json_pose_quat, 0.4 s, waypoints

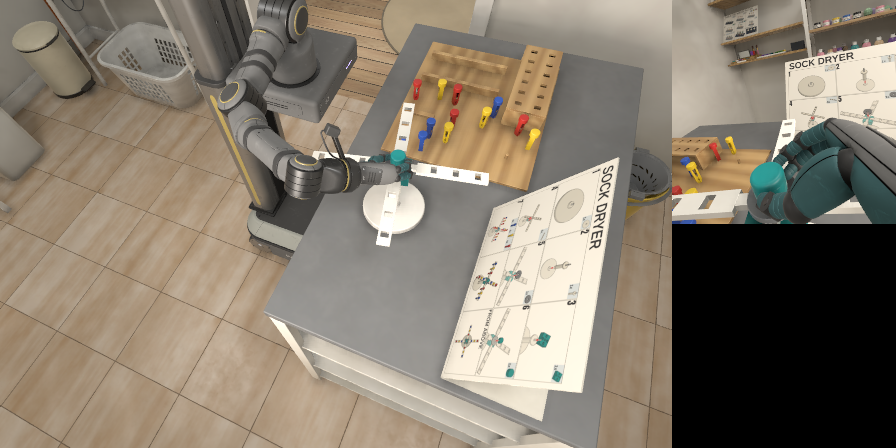R 451 -276 1046, 9 84 -53, 100 -8 4, 25, tips 13 20 104, 18 59 105, 3 57 105. Base. Camera 595 -787 1717, -26 43 -87, 91 40 -7
{"arm": {"position": [0.451, -0.276, 1.046], "rotation": [0.315, -0.637, -0.602, -0.366], "gripper": 0.025, "thumb": [0.013, 0.020, 0.104], "index": [0.018, 0.059, 0.105], "middle": [0.003, 0.057, 0.105]}, "base": [0.000, 0.000, 0.000]}

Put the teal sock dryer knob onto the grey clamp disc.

{"arm": {"position": [0.451, -0.276, 1.044], "rotation": [0.316, -0.637, -0.601, -0.365], "gripper": 0.032, "thumb": [0.012, 0.017, 0.105], "index": [0.018, 0.062, 0.105], "middle": [0.003, 0.060, 0.105]}}
